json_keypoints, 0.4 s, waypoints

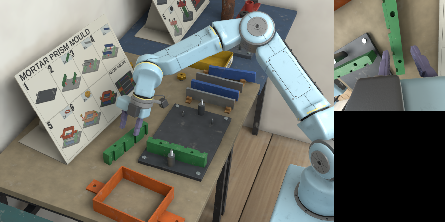R 632 64 860, 9 34 -94, 97 -25 0, 43. Camera 102 1130 1893, 29 -72 -63, -92 -39 2
{"arm": {"points": [621.5, 23.5, 972.9, 601.9, 71.9, 860.4, 662.7, 56.1, 860.5]}}

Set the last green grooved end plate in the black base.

{"arm": {"points": [624.5, 34.6, 944.3, 607.4, 82.4, 831.8, 663.5, 67.8, 831.9]}}
